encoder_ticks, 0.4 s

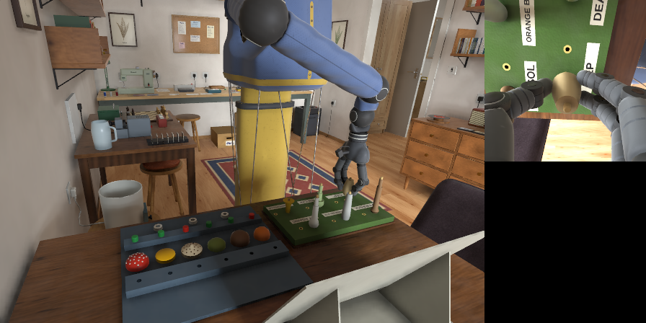R joints 82 19 -115 110 -66 -16 -1, 573 3 833, -1 1 -100, -100 -1 1, 30, tips 0 -27 177, 15 24 178, -15 27 178. Torso joints 853. Base. Camera 1310 -721 1293, -86 35 -36, 37 93 3
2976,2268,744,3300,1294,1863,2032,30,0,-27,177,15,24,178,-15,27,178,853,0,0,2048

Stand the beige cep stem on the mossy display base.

2970,2268,741,3294,1298,1859,2026,16,0,-20,174,15,18,176,-15,20,176,853,0,0,2048
